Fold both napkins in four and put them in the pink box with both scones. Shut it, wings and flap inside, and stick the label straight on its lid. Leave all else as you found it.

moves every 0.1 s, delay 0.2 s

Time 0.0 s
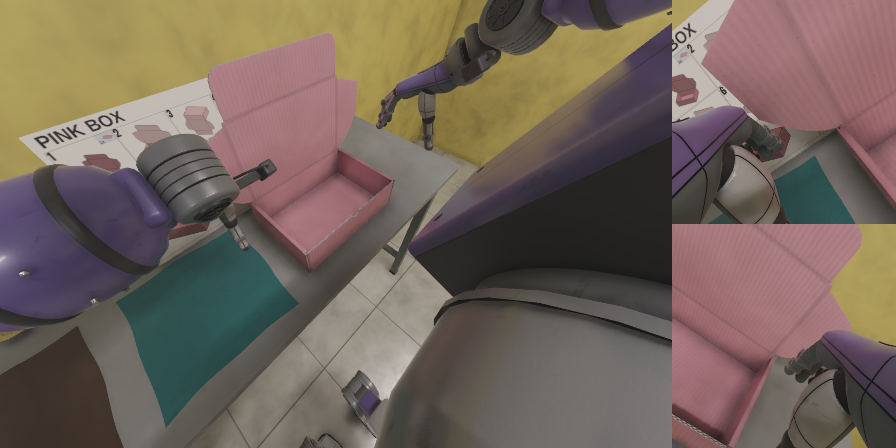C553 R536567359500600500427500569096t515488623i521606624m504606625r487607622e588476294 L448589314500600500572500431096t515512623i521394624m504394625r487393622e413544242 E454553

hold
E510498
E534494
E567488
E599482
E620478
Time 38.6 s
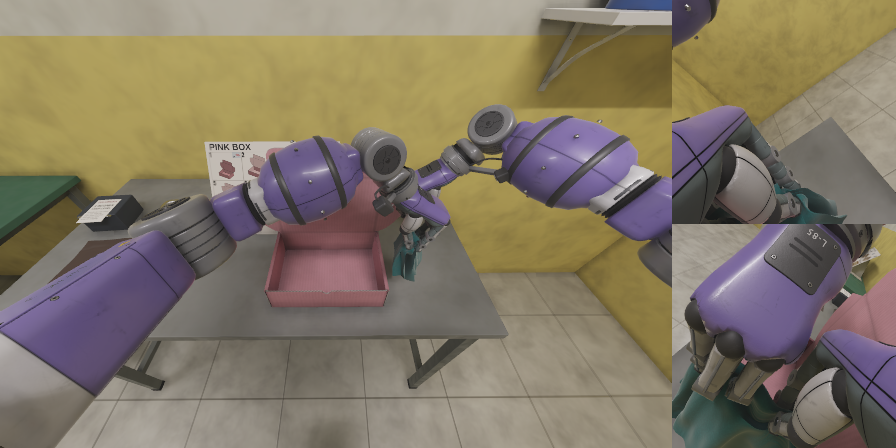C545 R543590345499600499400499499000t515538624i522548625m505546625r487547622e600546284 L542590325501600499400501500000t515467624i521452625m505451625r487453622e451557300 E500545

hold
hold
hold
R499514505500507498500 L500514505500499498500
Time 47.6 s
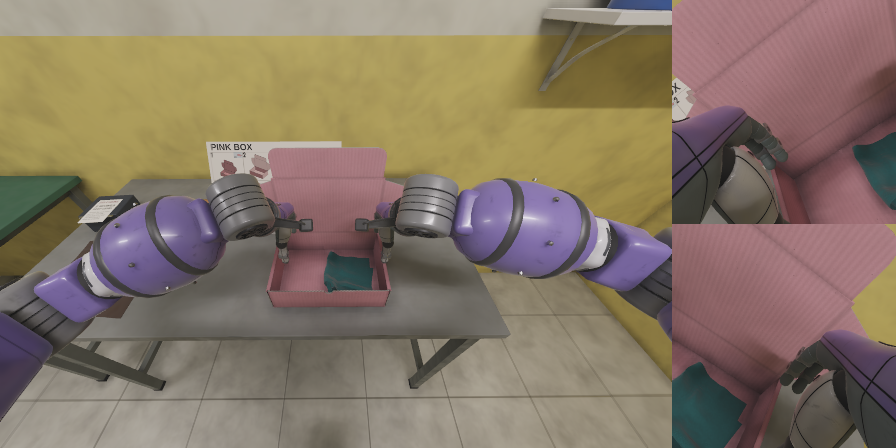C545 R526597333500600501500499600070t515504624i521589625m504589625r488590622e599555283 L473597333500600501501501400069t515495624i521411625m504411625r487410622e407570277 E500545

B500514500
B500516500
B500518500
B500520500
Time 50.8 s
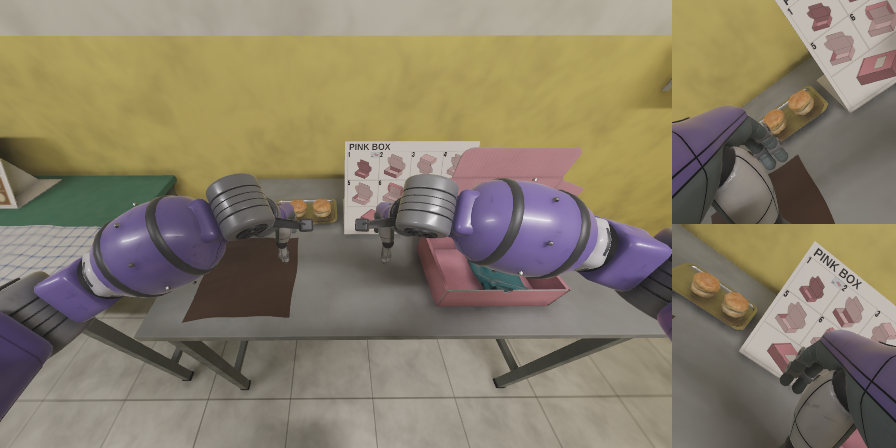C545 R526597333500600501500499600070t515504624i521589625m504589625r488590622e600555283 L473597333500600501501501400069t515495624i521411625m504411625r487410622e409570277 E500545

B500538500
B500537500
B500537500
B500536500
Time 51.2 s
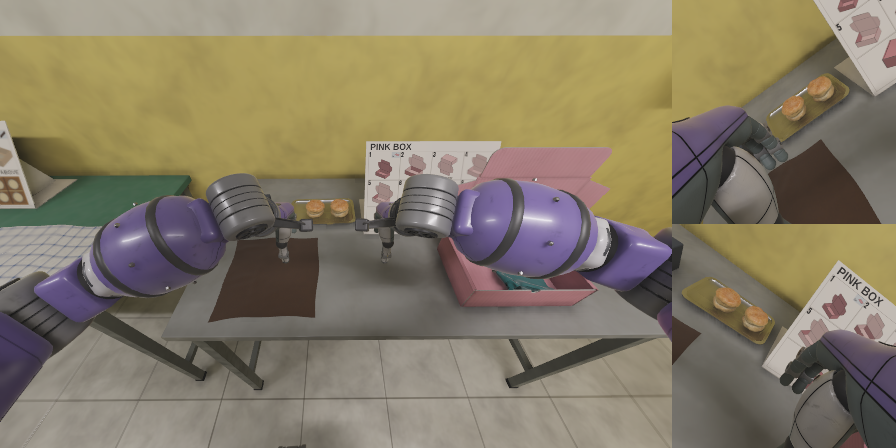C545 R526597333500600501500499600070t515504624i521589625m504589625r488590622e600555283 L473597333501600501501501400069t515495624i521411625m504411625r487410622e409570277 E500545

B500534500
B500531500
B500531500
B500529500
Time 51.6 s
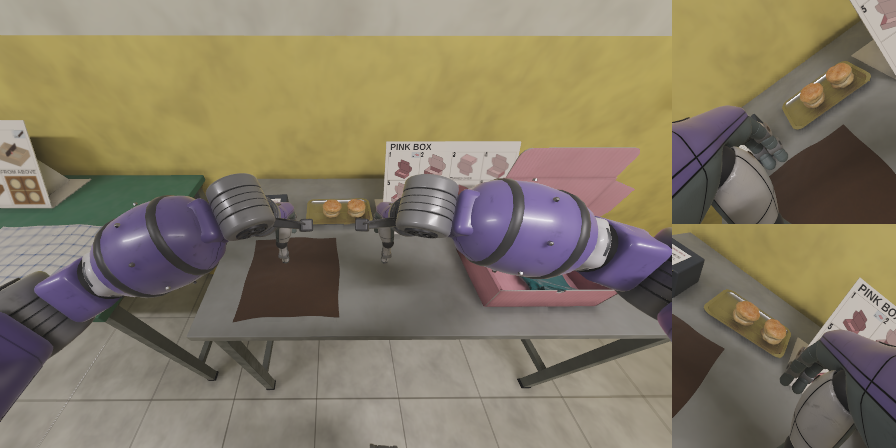C545 R526597333500600501500499600070t515504624i521589625m504589625r488590622e600555283 L474597333501600501501501400069t515495624i521411625m504411625r487410622e409570277 E500545

B499528500
B499526501
B500525501
B500524500
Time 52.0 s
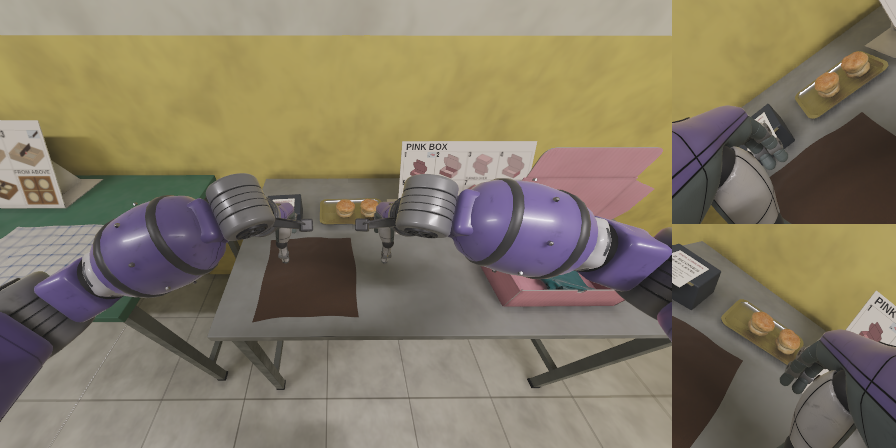C545 R526597333500600501500499600070t515504624i521589625m504589625r488590622e600555283 L474597333501600501501501400069t515495624i521411625m504411625r487410622e408570277 E500545

B500521499
B500520500
B500517500
B500516500
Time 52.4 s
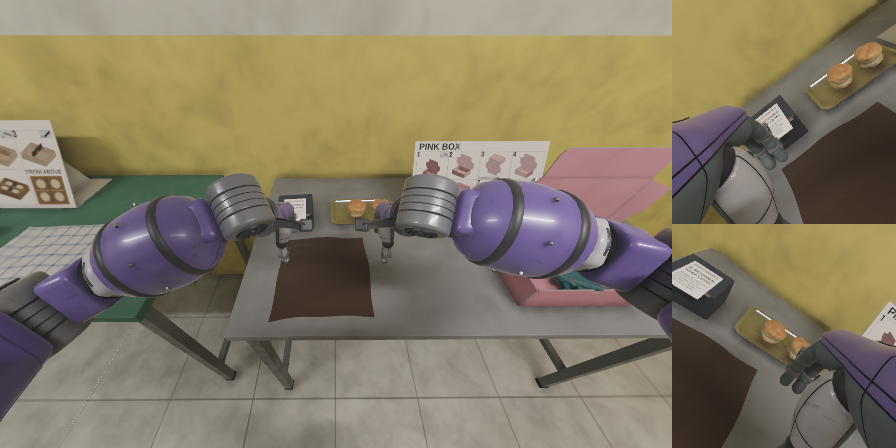C545 R526597333500600501500499600070t515504624i521589625m504589625r488590622e600555283 L474597333501600501501501400069t515495624i521411625m504411625r487410622e408570276 E500545

B500513500
B500511500
B500509500
B500507500
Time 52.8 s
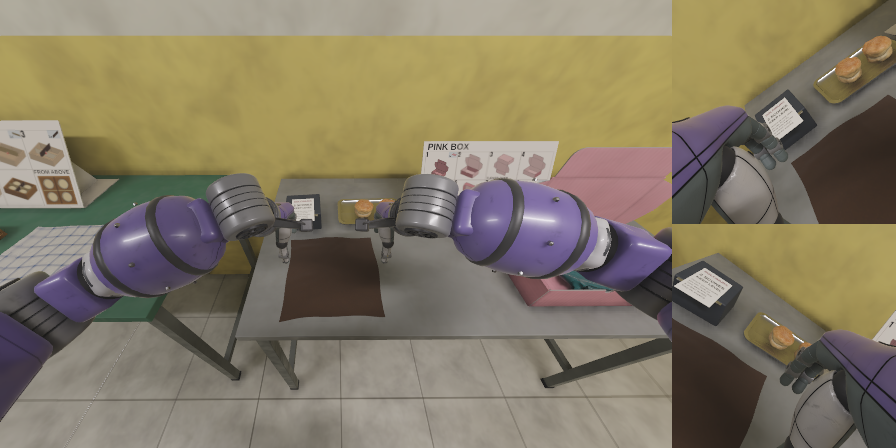C545 R526597333500600501500499600070t515504624i521589625m504589625r488590622e599555283 L474597333501600501501501400069t515495624i521411625m504411625r487410622e408570277 E500545

B500505500
B500503500
hold
hold
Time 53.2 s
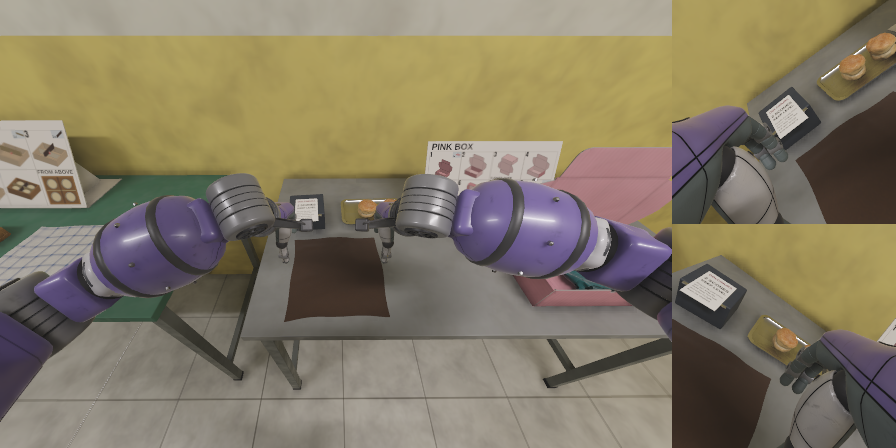C545 R526597333500600501500499600070t515504624i521589625m504589625r488590622e599555283 L474597333501600501501501400069t515495624i521411625m504411625r487410622e407570277 E500545

R501520507500499500500 L501520506
R502540514 L502540512500499500500
R502551518500499500500 L503551515500498500500
R502548518500498500500e494516497 L503548515500498500500
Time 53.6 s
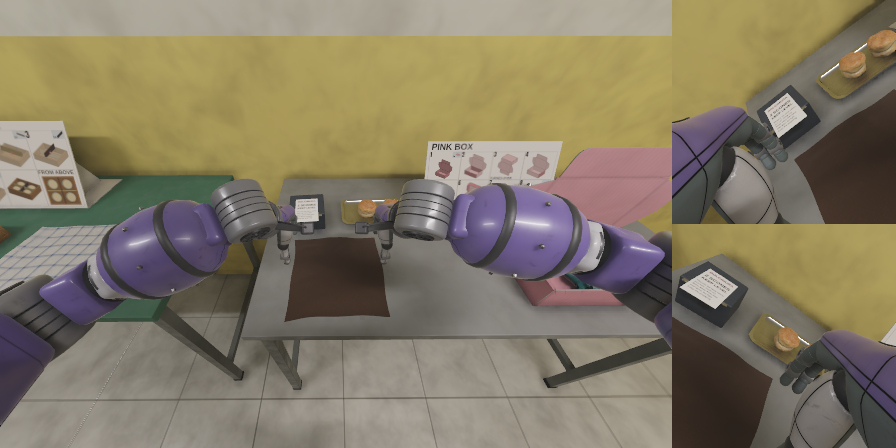C545 R526603335500600501499499600070t515504624i521589625m504589625r488590622e598556283 L474603334500600501501501400069t515495624i521411625m504411625r487410622e407571276 E500545

R502546515e493515498 L502546513
R502544513e491516498 L501544512
R501542510e490516498 L500542510501499500500
R500537508501499500500 L500537508
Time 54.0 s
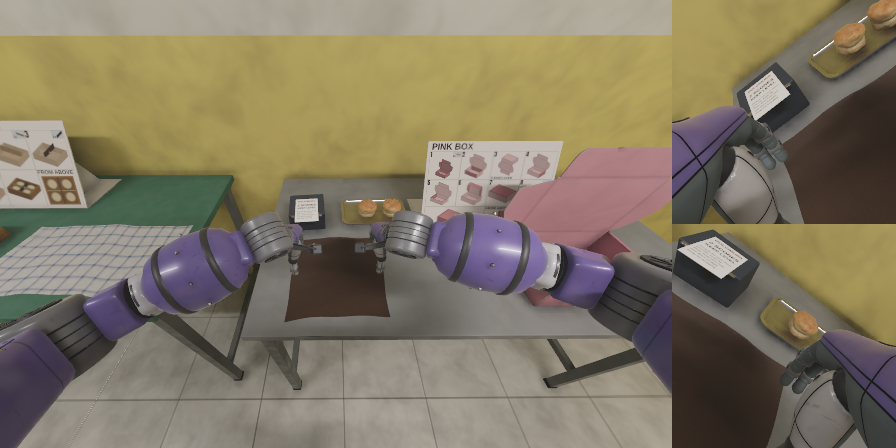C545 R527623342500600500497500600070t515504624i521589625m504589625r488590622e595564282 L475623340500600500503500400069t515495624i521411625m504411625r487410622e411578273 E500545

R500522505 L500522504
R500508501 L500507501
hold
hold
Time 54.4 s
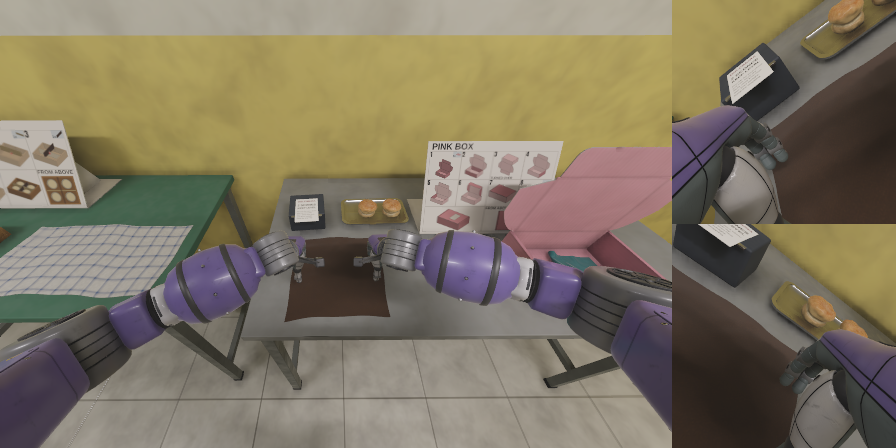C545 R527635345500600501496499600070t515504624i521589625m504589625r488590622e591569281 L475635343500600501504501400069t515495624i521411625m504411625r487410622e415583272 E500545

hold
hold
hold
R499499500
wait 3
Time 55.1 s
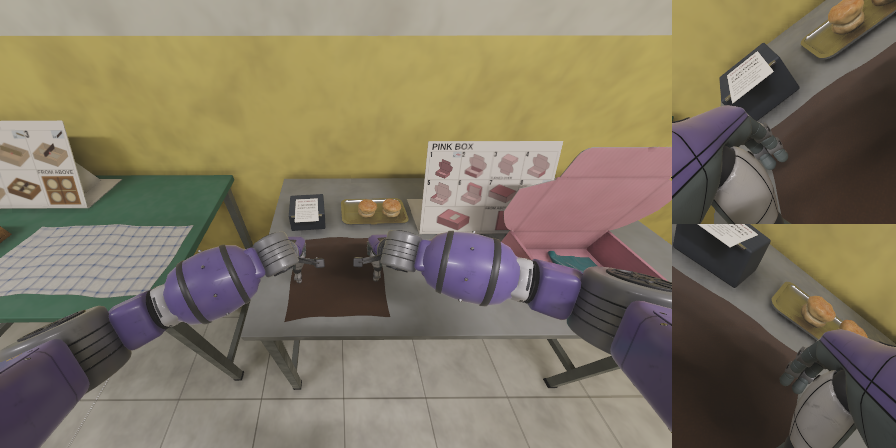C545 R527635345500600501496499600070t515504624i521589625m504589625r488590622e591570281 L475635343500600501504501400069t515495624i521411625m504411625r487410622e415583272 E500545

R500503500 L499503500
R500509500 L499509500
R500515500 L500514500
R500516500 L501515501
R500513500 L500513500
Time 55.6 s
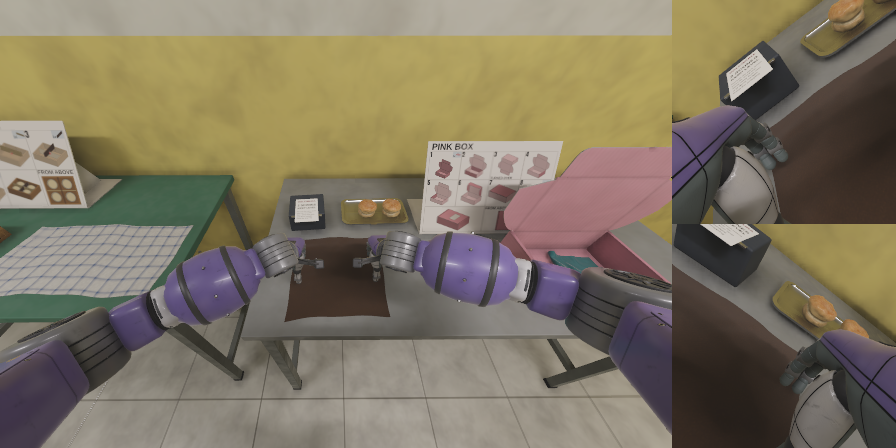C545 R527637345500600501496499600070t515504624i521589625m504589625r488590622e591570281 L474637343500600501504501400069t515495624i521411625m504411625r487410622e415583271 E500545

R501510500 L500510500
R500507500 L500507500
R501508500 L500508499
Lm500499501
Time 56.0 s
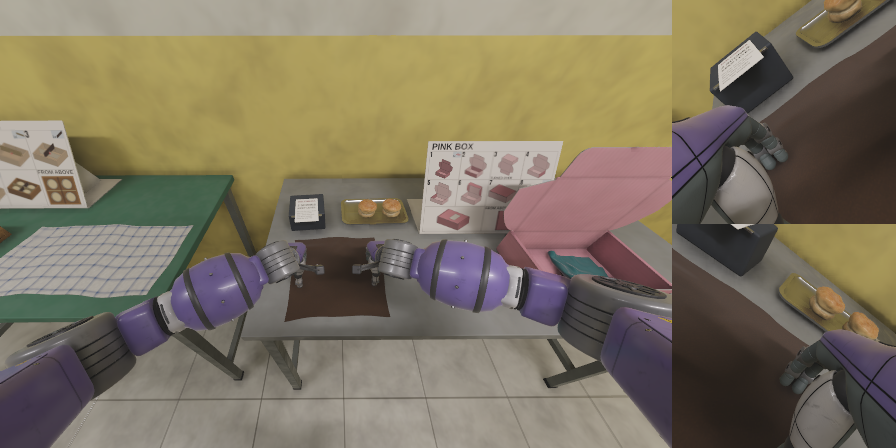C545 R527642345500600501496499600070t515504624i521589625m504589625r488590622e589573280 L475642344500600501504501400070t515496624i521411625m504411625r487410622e417585271 E500545

R501508499500500500500m500501501
R501507499t500507500i500495500m500495501r500495500 Lt501492501i500505500m500505501r500505500
L499507499t501493501
Ri500495500r500495500 Li500505500
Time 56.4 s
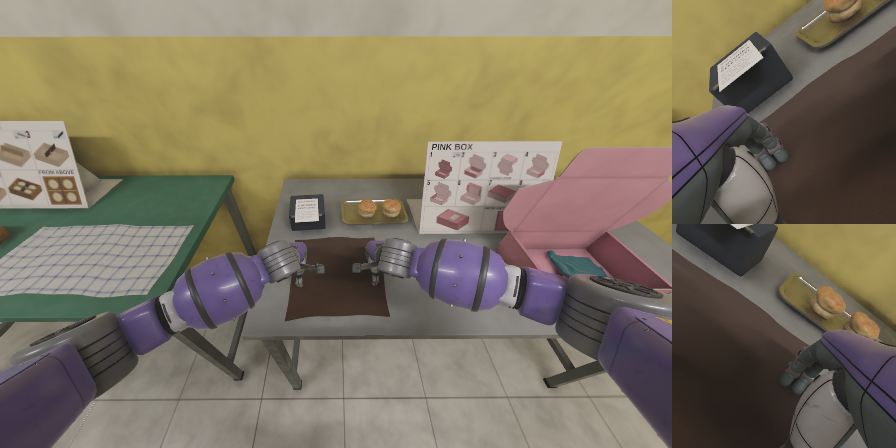C545 R527642346500600501496499600071t514503624i521589625m504589625r488590622e589573281 L475642344501600501504501400070t514496624i521411625m504411625r487410622e417585271 E500545

R501506499t501507500i500495500m500495500r500495500 L499506500t501495500i500505500m500505500r500505500
Ri500495500m500495500r500495500 Li500505500m500505500r500505500
Rt501507500i500495500m500495500r500495500 Li500505500m500505500r500505500
Rt501507501i500495500m500496501r500495500 L499506499t501494500i500505500m500505500r500505500
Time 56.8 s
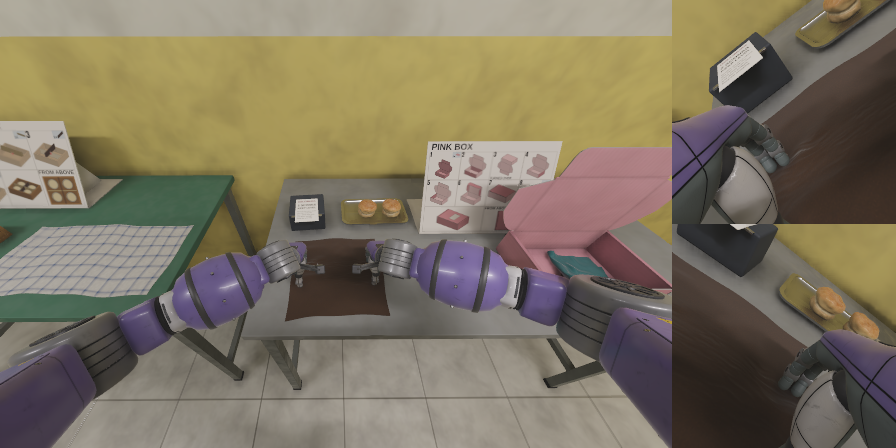C545 R527642346500600501496499600063t514506624i521583625m504584625r488583622e589573281 L475642344500600501504501400063t514495624i521417625m504416625r487417622e417585271 E500545

Rt501507501i500495500m500496501r500495500 Li500505500m500505500r500505500
Ri500495500m500496500r500495500 Lt501494500i500505500m500504500r500505500
Ri500495500m500495500r500495500 Lt501493500i500505500m500504500r500505500
Ri500495500m500495500r500495500 Li500505500m500504500r500505500
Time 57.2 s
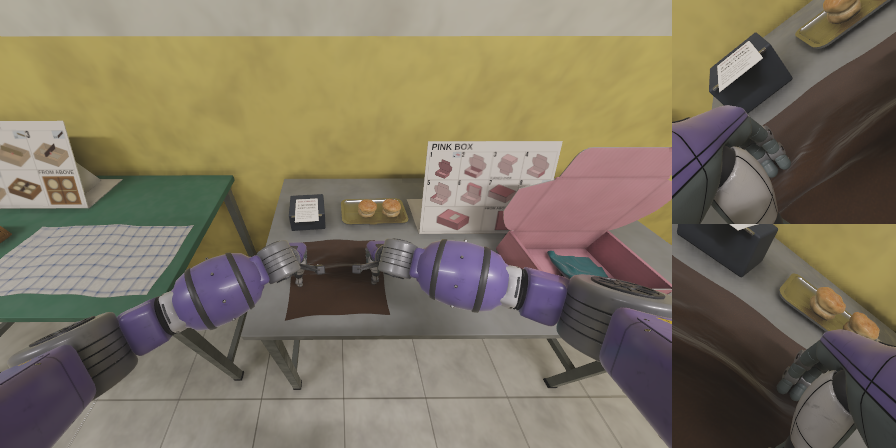C545 R527642346500600501496499600055t514508624i521577625m504579625r488576622e589573281 L475642344501600501504501400056t514493624i521422625m504422625r487423622e417585271 E500545

Ri500495500m500496500r500495500 L499507500t501493500i500505500m500504500r500506500
Ri500495500m500496500r500495500 Lt501493500i500505500m500504500r500506500
Rt501506500i500495500m500496500r500495500 L499507499499500501500i500505500m500504500r500506500
Ri500495500m500496500r500495500 Lt501493500i500505500m500504500r500506500
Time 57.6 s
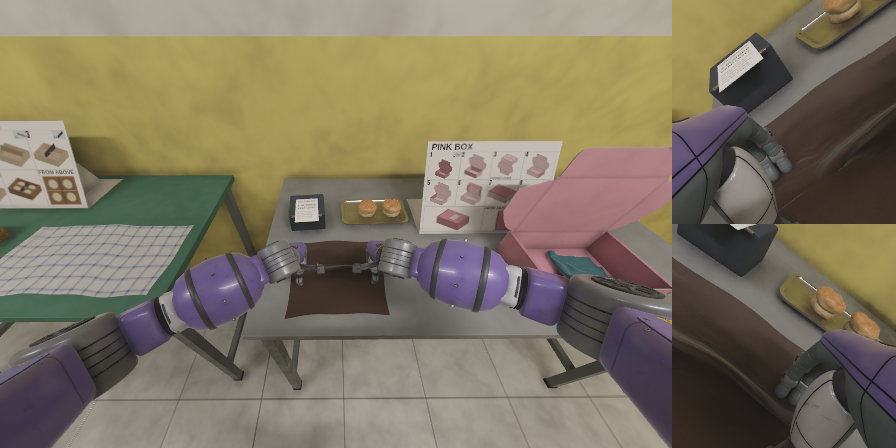C545 R527642346500600501496499600049t514509625i521572625m504574625r488570622e589573281 L475642344501600502504502400048t514490624i521426625m504426625r487430622e417585271 E500545

R501507500t501507500i500495500m500496500r500495500 Li500505500m500504500r500506500
Rt501507500i500495500m500496500r500495500 Lt501494500i500505500m500504500r500506500
Rt501507500i500495500m500496500r500495500 Lt501494500i500505500m500504500r500506500
Rt501508500i500495500m500496500r500495500 Lt501494500i500505500m500504500r500506500
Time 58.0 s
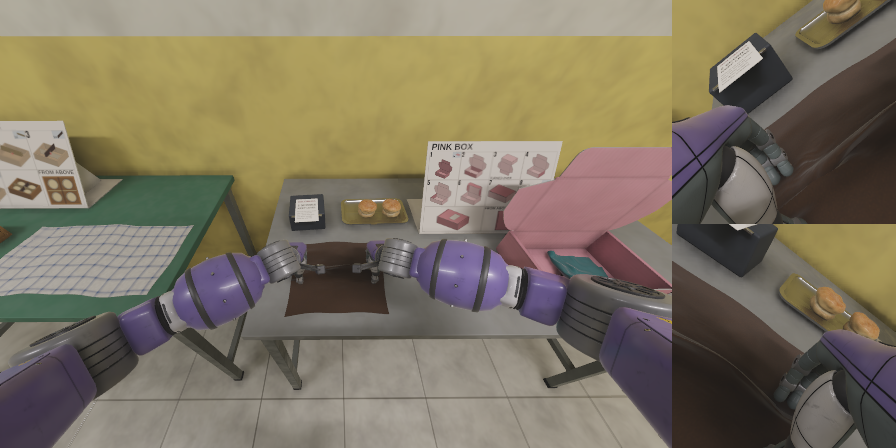C545 R527642346500600501496499600043t514510624i521567625m504569625r488564622e589573281 L475642344500600501504501400039t514486624i521431625m504431625r487438622e417585271 E500545

Rt501508500i500495500m500496500r500495500 Lt501494500i500504500m500504500r500506500
Rt501508500i500494500m500496500r500494500 Lt501494500i500504500m500504500r500506500
Rt501508500i500494500m500496500r500494500 Lt501493500i500504500m500504500r500506500
Rt501508500i500494500m500496500r500494500 Lt501493500i500504500m500504500r500506499
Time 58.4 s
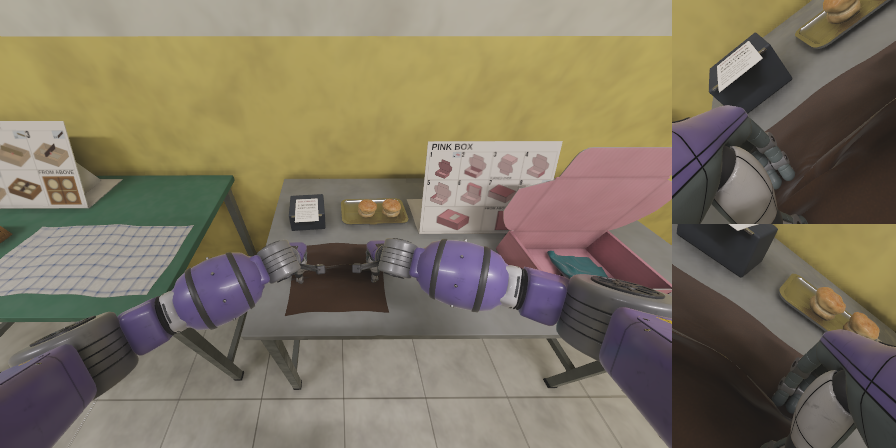C545 R527642346500600501496499600034t514514624i521562626m504564625r488558622e589573281 L475642344500600501504501400032t514483624i521436625m504436625r487445622e417585271 E500545

Rt501509500i500494500m500496500r500494500 Lt501493500i500504500m500504500r500505499
Rt501509500i500494500m500496501r500494500 L498507500t501492500i500504500m500504500
R502507500t501510500i500494500m500496501 Lt501492500i500504500m500504500
Rt501510500i500494499m500495500 Lt500492500i500504500m500504500
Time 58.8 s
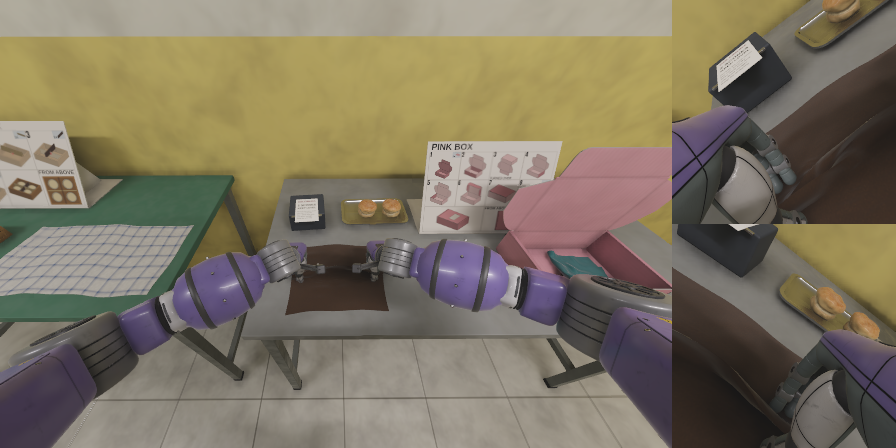C545 R527642346499600501496499600023t514518625i521555626m504559625r488550622e589573281 L475642344500600501504501400024t514480624i521441625m504441625r487452621e417585271 E500545

Rt500511500i500494499m500494500 Lt500491500i500504500m500504500
Rt500512500m500494500 Lt500491499i500504500m500504500
R502507501t500512499m500494500 Lt500490499i500505500m500504500
R502507501t501513498m500495499 L498507501t501490499i500505500m500504500
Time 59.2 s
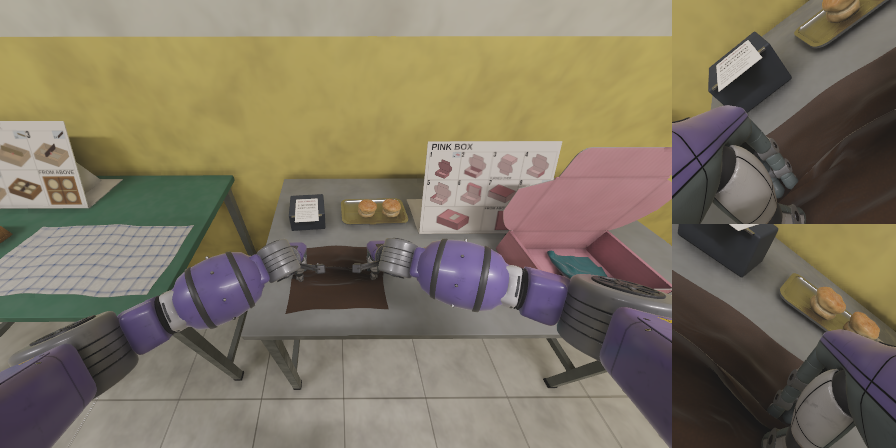C545 R527642345499600501496499600011t514524626i521547625m504553626r488547622e589573281 L475642344500600500504500400014t515476625i521446625m504446625r487453621e417585271 E500545

Rt501513498 Li500505499m500504500
Lt501492500i500504499m500504500
Rt502519494i499493497m500496498 Lt500492500i500503499m500504500
Rt504534485i498484492m501491495 Lt500492499
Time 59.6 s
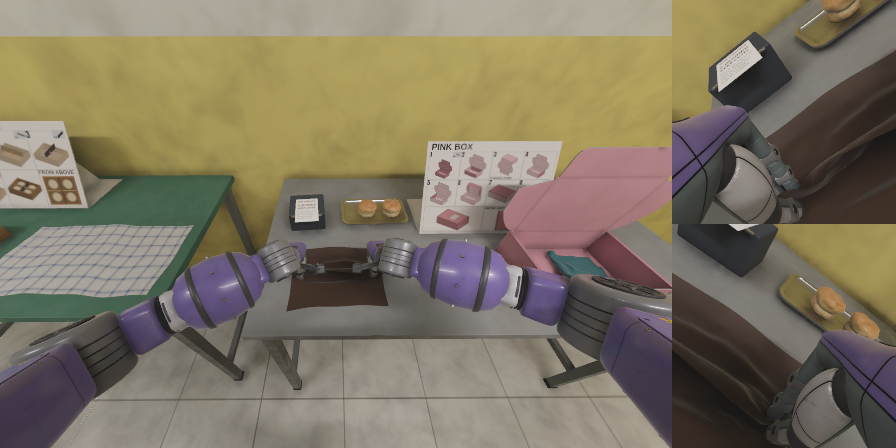C545 R527642345500600501496499600000t514532625i521546624m504548625r488547622e589573281 L475642344500600501504500400003t515469625i521451625m504451625r487453621e417585271 E500545

Rt507545476i496478487m501488493 Lt500491499
Lt500493499i499500500m500501500
Lt502480493i499508496m500505497
Rm500488493 Lt504466484i498518491m501510494
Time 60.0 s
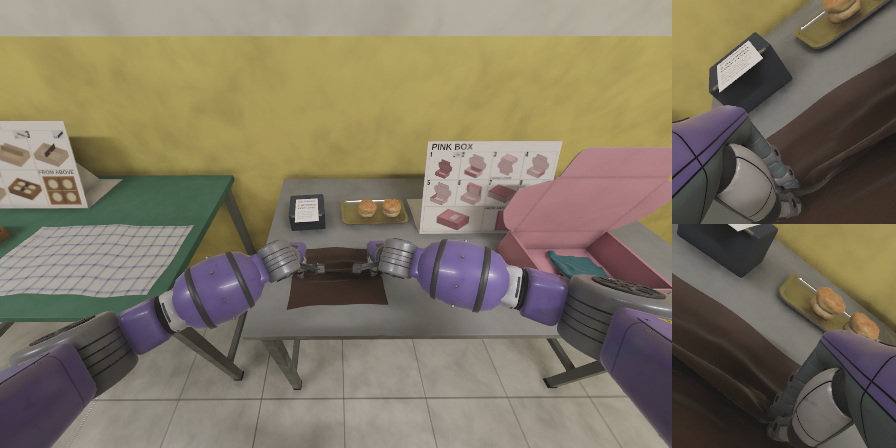C545 R527642346499600501496499600000t514534625i521546624m506546625r488547622e589573281 L475642344501600501504501400000t515466625i521451625m504453626r487453621e417585271 E500545

R502507500 Lt506456475i497525486m502513492
L499506500i497525487
hold
hold
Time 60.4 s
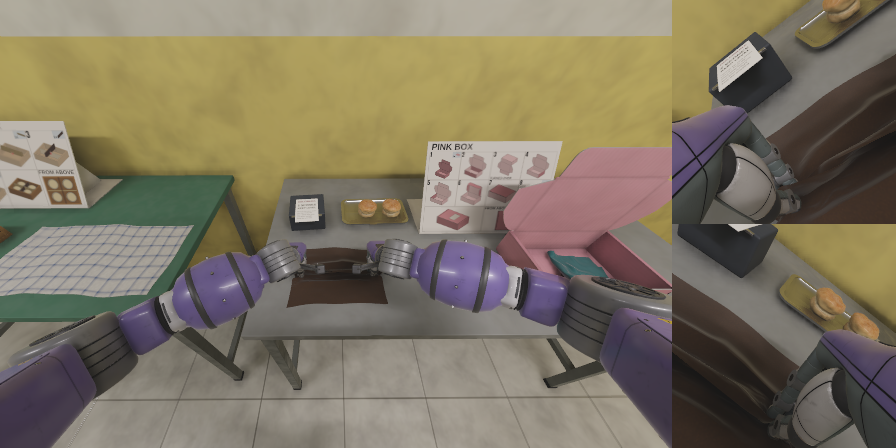C545 R527642346499600501496499600000t514535625i521546624m505546625r488547622e589573281 L475642344500600501504501400000t515463625i521450625m504454625r487453621e417585271 E500545

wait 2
R502497498 L498496498501500501500
R503487496501501499500 L498486496503500501500
R502475498505501499500 L499475497506500500500
R502469498509500500500t507542477 L499470497508500500500
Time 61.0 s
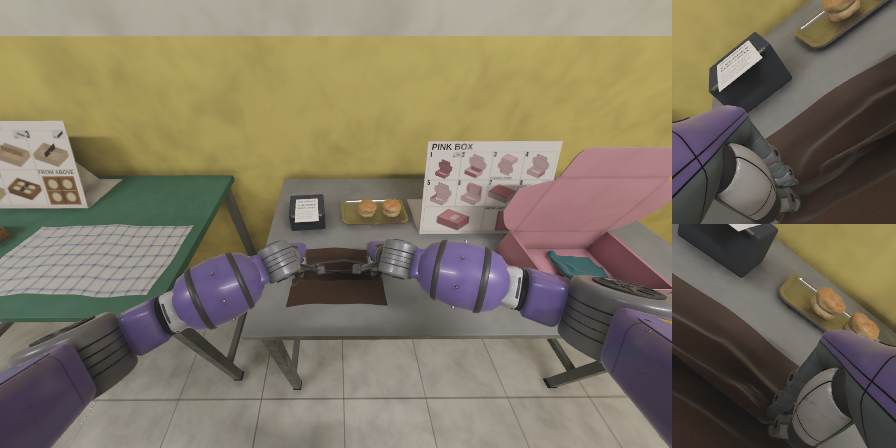C545 R527641345500600501496499600000t514535625i522546624m505546625r488547622e590573280 L475641343500600501504501400000t515463625i521450625m503455624r487453621e416585270 E500545

R501465500513500500500 L499466500513500501500
R501464502516500500500e511493494 L500464502516500501500e490495496
R500466505517500500500e510494495 L499466504517500501500
R500469506518500501500e507498494 L499469506518500501500
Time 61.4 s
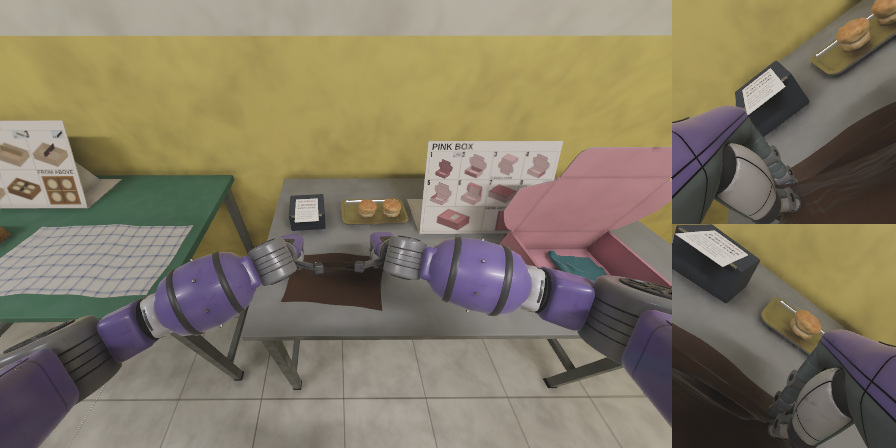C545 R527629344500599514497486599000t514536625i522546624m505547625r488547622e594571278 L475629343499599514504514401000t515463625i521450625m504455624r487453621e413584268 E500545

R500477508519500501500e505504493 L499477508519500501500
R500484510519500500500 L500484510519500500500
R500495511519500500500 L499495511519500500500
R500503511519500500500 L499502511519500501500
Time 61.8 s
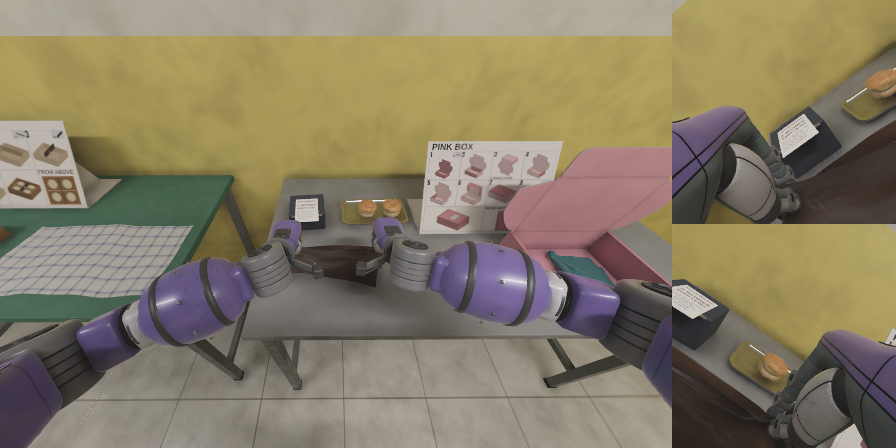C545 R527615348499592539497461592000t514536625i522546624m505546625r488547622e597569275 L474615346498592540503540408000t516463624i521450625m504455624r487453621e410583266 E500545

R501513507517500500500 L500514507517500501500
R501521502515500501500 L500521502515500501500
R501524493511499501500 L500524493510500500500t505459477e505511486
R500521484506499500500 L500522484506500500500e501508487
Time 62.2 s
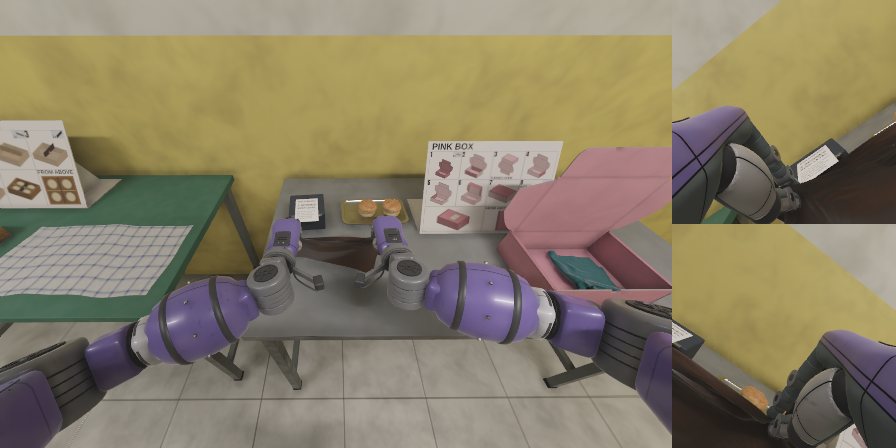C545 R527614353499578562497438578000t514536625i521546624m505546625r488547622e596576272 L474614351497578563503563422000t516463624i521450626m504455624r487453621e411587262 E500545

R501516475e502507489 L500516476
R501512470e505505488 L500512470
R502510469e506504487 L500510468499500500500
R502513469498501500500 L501513469498500500500
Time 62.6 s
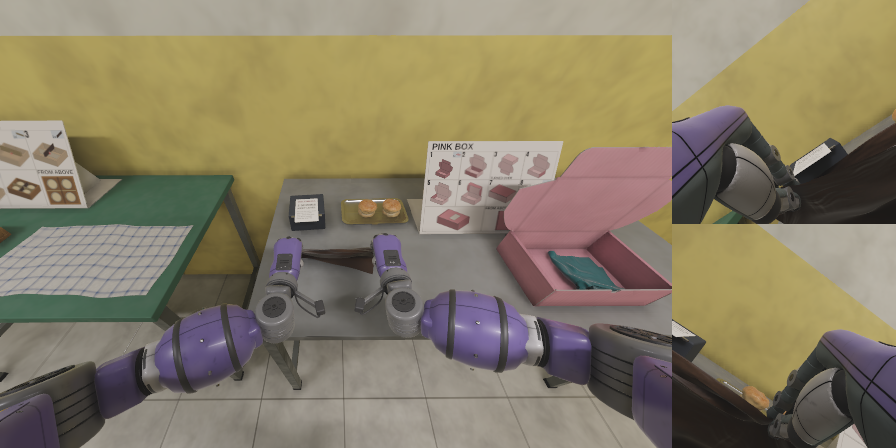C545 R527622347498571570497430571000t514536625i521546624m505546625r488547622e595581267 L474622345497570571502571430000t516462624i521450626m503455624r487453621e412591256 E500545

R501516472497501500500 L501516472497500500500
R501519475496500499500 L500519475496500500500
R501522477494500499500 L500522478494500500500
R501523479493500500500t507541478i496479488 L500524480493500500500t505460478m502510494
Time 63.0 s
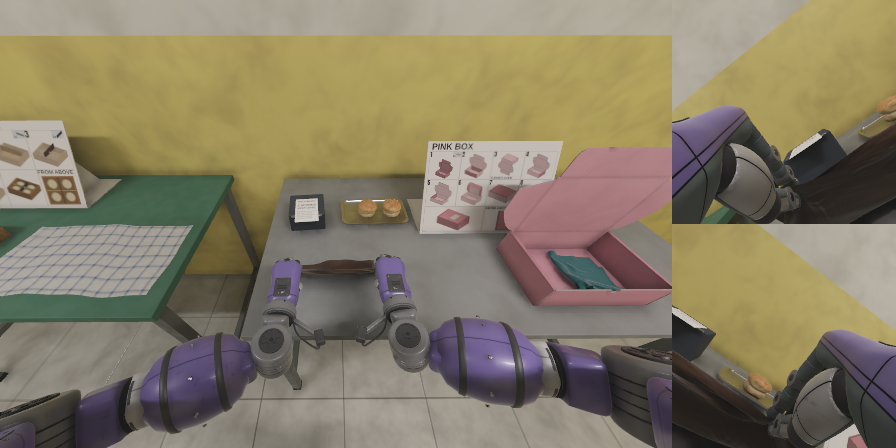C545 R528627334498573569498431573000t514536625i521546624m505546625r488547622e597583261 L475627332497572569503569428000t516462624i521450626m503455624r487453621e410593248 E500545

R501521484493500500500t505531486i498488493m500496496r499505500e500501496 L500521484493500500500t503470486i498516492m501503497r500495501
R501516489493500500500t502509496i499507500m499510500r499513500 L500515489493500500500t501492496i499498498m500489500r500488501
R501509493494500500500t502493500i500517502m499515501r499518501 L500510492494500500500t499509500i500486500m500483501r500486500
R500504495t502489500i500519501m500518501r501512500 L500505495t499513500i499482500m501486500r500485500
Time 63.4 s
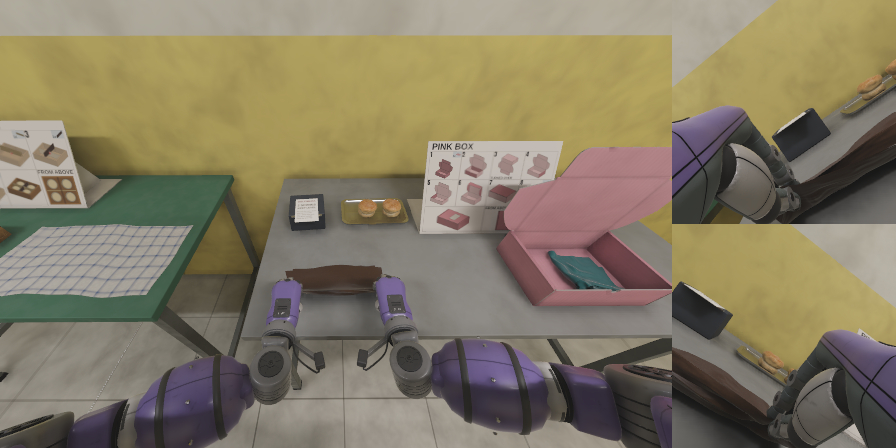C545 R528637325498578562497438578000t514536625i521546624m505547625r487548622e597585257 L475637324498578563503563422000t516462624i521450626m504454625r487452621e410595244 E500545

R500500497498500500500t501486501i500517500m500514500r501509499 L500500497498500500500t499516502i500485500m501486501
R500500497t500493501i500507500m500507500r501504499 L500499498t500507501i500494500m500493501
R500499498499500500500t500498500i500501500m500502500 L500499498499500500500i500501500m500496501
R499499497t500498500i500501500m500502500r500503500 L500499497499500500500t500503500i500501500m500498500r500498500
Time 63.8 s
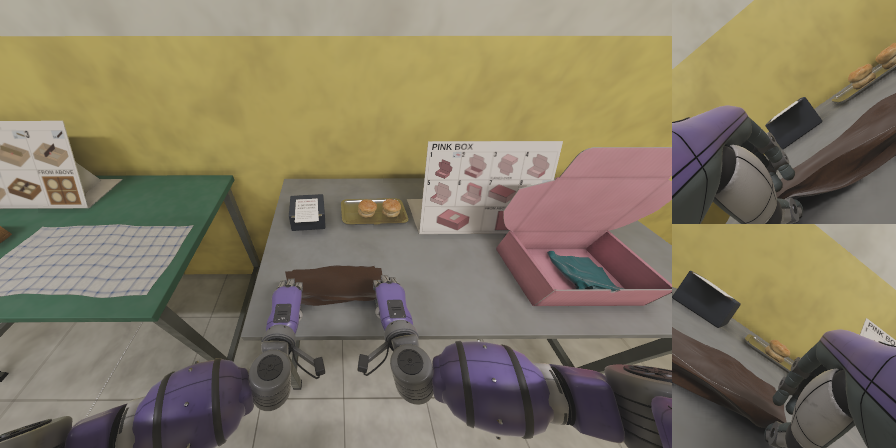C545 R528639323498582557497443582023t515528624i521566625m504565625r487564622e598585257 L475640321498581558503558419021t515471624i521432626m504437625r487435622e410595243 E500545

R500498495498500500500i500501500r500503500 L500498495498500500500t500504500i500499500m500498500r500497500e497499502
R500497493 L500497492498500500500t500503500e497498501
R500495489498500500500 L501496488498500500500t500501500
R500493485497500500500t500497500i500503500m500503500r500503500 L501493485497500500500t500502500i500497500m500497500r500498500
